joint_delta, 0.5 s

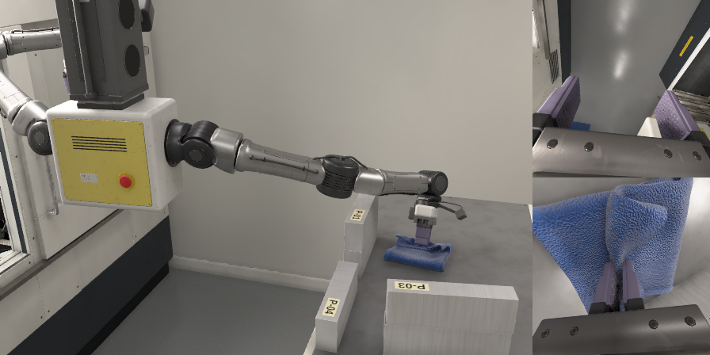R joints 15 76 -20 38 -110 97 55, 215 -835 1294, -41 8 -91, -89 18 42, 8. L joints -14 125 39 118 130 -90 45, 368 316 1688, 0 0 -100, 0 -100 0, 94. Torso joints 761. Camera -1297 -765 2082, 90 24 -37, 25 -97 -3

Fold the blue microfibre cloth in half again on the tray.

R408547526566572498531497
